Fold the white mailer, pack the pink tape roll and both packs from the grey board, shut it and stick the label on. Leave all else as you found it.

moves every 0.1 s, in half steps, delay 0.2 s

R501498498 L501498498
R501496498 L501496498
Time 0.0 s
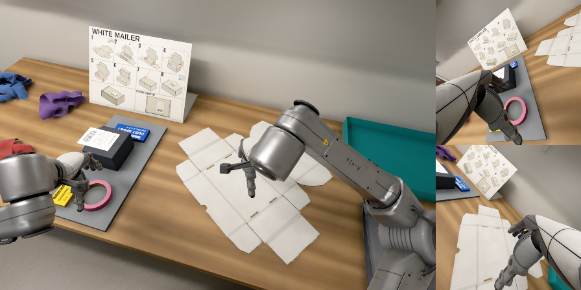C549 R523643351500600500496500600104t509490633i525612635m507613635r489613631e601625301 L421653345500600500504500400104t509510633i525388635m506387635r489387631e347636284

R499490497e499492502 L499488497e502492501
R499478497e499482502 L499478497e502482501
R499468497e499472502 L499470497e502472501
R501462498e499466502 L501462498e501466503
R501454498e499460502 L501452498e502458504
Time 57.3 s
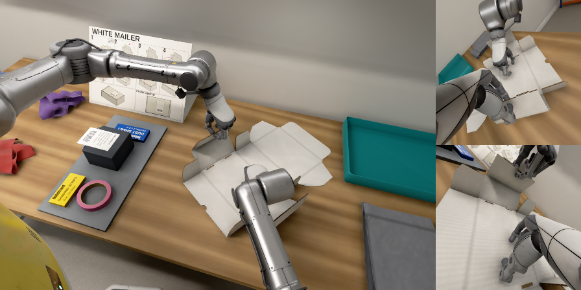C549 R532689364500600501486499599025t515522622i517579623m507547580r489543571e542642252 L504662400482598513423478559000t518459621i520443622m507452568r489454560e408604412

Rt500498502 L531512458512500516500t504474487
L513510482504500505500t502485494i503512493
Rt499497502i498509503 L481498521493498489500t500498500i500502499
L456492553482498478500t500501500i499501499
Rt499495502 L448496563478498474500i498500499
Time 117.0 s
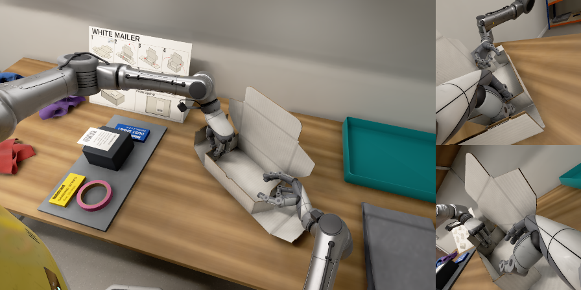C549 R541671358412528537538499592047t514521634i525583635m505585635r490543572e531655241 L504678397492600497430497571000t517457633i526445635m508444635r489453560e409612409

R500538496504506505500t499492501 Lt503465481i496518491
R497538498504510505500t498491501m499499500 Lt503465481
R494538499504512505500t498491501m498499500r499501500 Lt503465481
R492538498503512506500m498499500 Lt503464481
R490538501504514505500t499491500m499499500 Lt503464481
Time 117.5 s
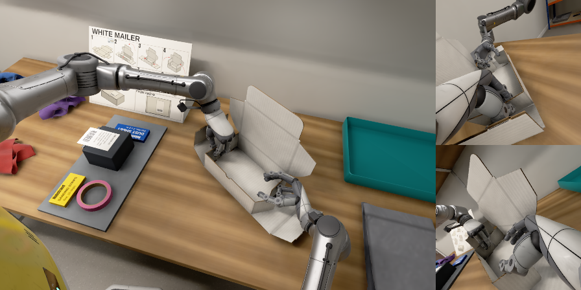C549 R541671358413529541542497591047t514521634i525583635m505585635r490543571e530656240 L504678397492600497430497571000t517458633i525445635m507444635r489453560e409612409

R490538501504514505500 Lt503464481
R489536499505514507500t498490500 Lt503465481
R496524500504514509500m496500500 L500506500502500501500t503465481
R497524501499512511500 Lt503465481m498519487
R497522501498510512500t500500499 Lt503465481
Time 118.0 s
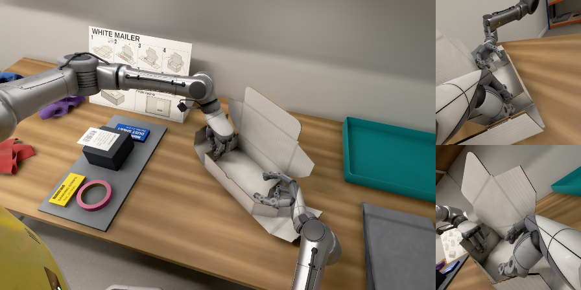C549 R540673360419530550550494586054t512514634i525583635m509584635r489544571e526660237 L504678397492600496430497571000t517457633i525445635m507444635r489453560e409612409

Rt500502499m494498500r501500501 Lt503465481
Rt500503500 Lt503465482
Rt500503500m493498500 Lt502465482
Rm494498500 Lt502465482i496517492
R502520497495502513500t500502500m494498500 Lt502465482
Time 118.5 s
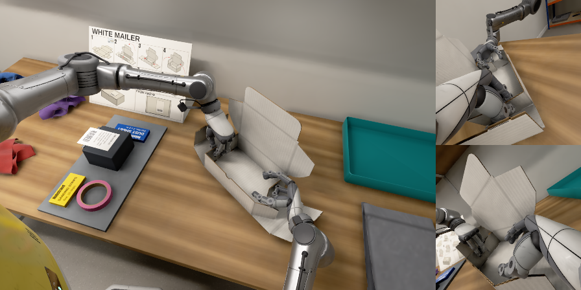C549 R540673361422529555555492583053t513514634i525583635m509584635r490544572e523662235 L504678397491600497430496571000t517458633i525445635m506444635r489453560e409612409

R502516497487502518500t500502500m493498500r500499500 Lt502465482
R503508495477500524500 Lt502465482
R505504496473500526500m493497500 Lt502465482
R505502496472500528500t500498500i500503500m493500499r499500500 Lt502465482
R503502495473500526500m493502499 Lt502465482
R501504494478500522500t500499500i500502500m493502500 Lt502465482
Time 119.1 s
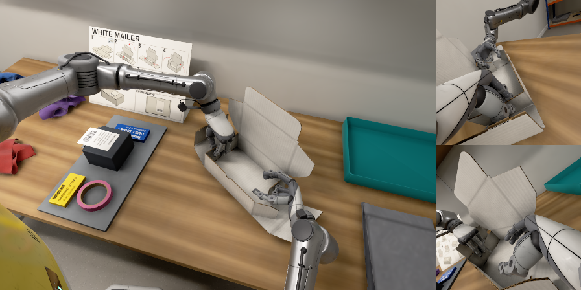C549 R540671361420529552555504583050t513517634i525583635m508583635r490543572e526660235 L504678397491600497430496571000t517458633i526445635m506444635r489453560e409612409

R498508492483500518500t499497500i500504500m493506500r500501499 Lt502465482
R497512489488500514500t500499500i500501500m494504500 Lt501465482
R497514489490500513500t499496500i500504500m494507500 Lt501465482
R499514490490500513500t500498500i500501500m495503500 Lt501465482
R497514489t499495500i500504500m494505500 Lt501465482
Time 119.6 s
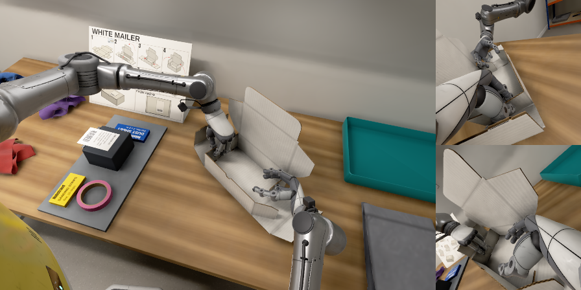C549 R539668361416528547553520583058t513514634i525588635m505588635r489544571e531656235 L505678397491600497430496571000t517458633i526445635m506444635r489453560e409612409

R497516489494500510500t500498500i500501500m495502500 Lt501465482
R497516489t499496500i500504500m495504500r500500501 Lt501465482
R496516491t500498500i500502500m495501500 Lt501465482
R494516490494502510500t499495500i500505500m495503500 Lt501465482
R494516490t500498500i500502500m495500500 Lt501465482
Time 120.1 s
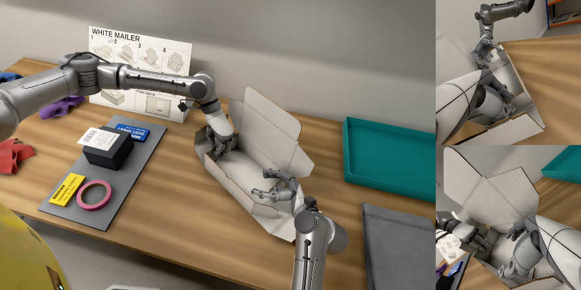C549 R538668360415528544551522583068t512510634i525592635m506596635r489544571e532655235 L505678397491600497430496571000t517458633i526445635m506444635r489453560e409612409

R494514490t499495500i500505500m494503500r500499500 Lt501465482
R494514490t500498500i500503500m494500501 Lt501465482
Rt499495500i500505500m494503501 Lt500465482
R496514491t500497500i500502500m494501500 Lt500465482
R493514492t499495500i500505500m494503500 Lt500465482
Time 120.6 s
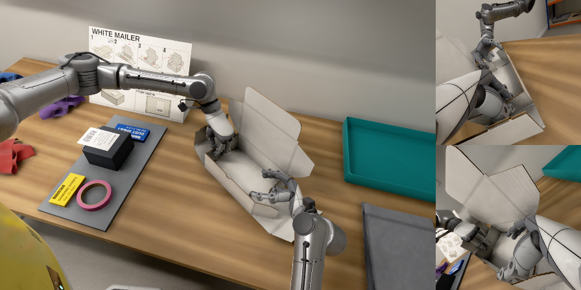C549 R537668359415528544550522584079t511504634i525598635m506602635r489543572e531656234 L505678397491600497430496571000t517458633i526445635m506444635r489453560e408612409

R493514492i500503500m494501500e499500493 Lt500465482
R496516491t499495500i500505500m494504500r500501500 Lt500465482
R498518492t500497500i500503500m494502500 Lt500465482
Rt499495500i500505500m493504500 Lt500465482
R499518495t499493499m493507500 Lt500465482m499520487
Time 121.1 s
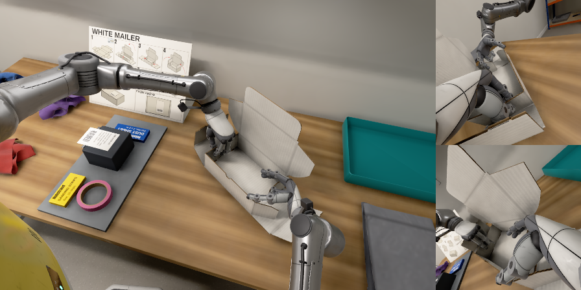C549 R536668358415528544550522584092t510498634i526604635m507607635r489543572e531656233 L505678397491600497430496571000t517458633i526445635m506444635r489453560e409612409

R499520495t499495499i500504500m492506500 Lt500465482
Ri500504499m492504499 Lt500465482
Lt500465482
R500520496m491500500 Lt500465482
Ri500503499 Lt499465482
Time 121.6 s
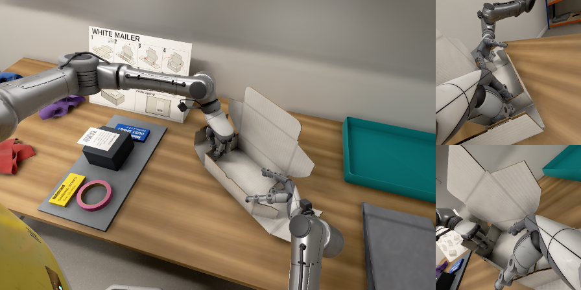C549 R536669358415529544550521584104t509490633i526612635m508616635r489543571e531656233 L504678397491600497430496571000t517458633i526445635m506444635r489453560e409612409

Rm491499500 Lt499465482
Rm491498500 Lt499465482
R502520497495504513500 Lt499465482
R501520498495506513500m490498499 Lt499465482
R503522499496506511500 Lt499465482
R503524499500504509500 Lt499465482
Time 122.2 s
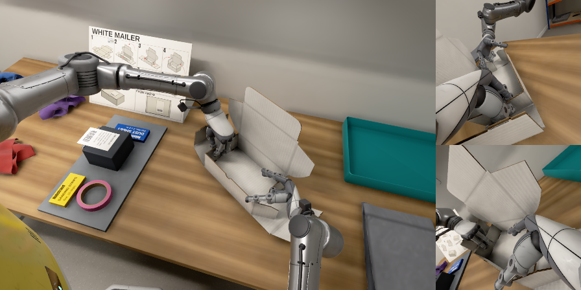C549 R536669358415529545551520584104t509490633i525610636m508614636r489543571e531656233 L504678397491600497430496571000t517458633i526445635m506444635r489453560e409612409

R504526498502504508500 Lt499465482
R504526498502506508500 Lt499465482
R504528498502504508500r500501501 Lt499465482
R505528496502502508500m490502499 Lt499465482
R505528496502502508500m489503499r500501501 L502508501t498466482
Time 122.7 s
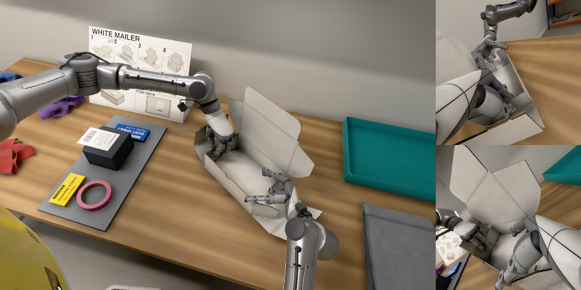C549 R535670359418529548554514583104t509490633i525610636m508611635r489543571e528658232 L504678397491600497430496571000t517458633i526445635m506444635r489453560e409612409

R505528496502502508500 Lt498466482
R506530494502502508500 Lt498466482
R506530494502502508500t500503501m491503500r500500501 Lt498465482
Lt498465482
R506532494 Lt498466482
